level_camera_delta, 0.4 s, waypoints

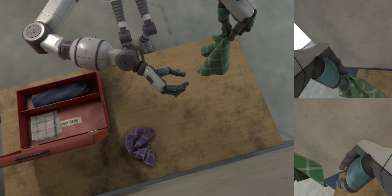R 122 892 356, 96 25 15, 15 -1 -99, 26, tips 22 35 154, 30 81 155, 6 81 154. L 250 622 407, 17 98 -13, -78 22 59, 0, tips 21 -47 154, 30 -64 155, 5 -61 154. Base. Camera 2020, -3 96 29, 100 4 0

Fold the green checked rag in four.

R500453500500500500499t500500500 L499453501t505463484i498524489m502509495 B501500500
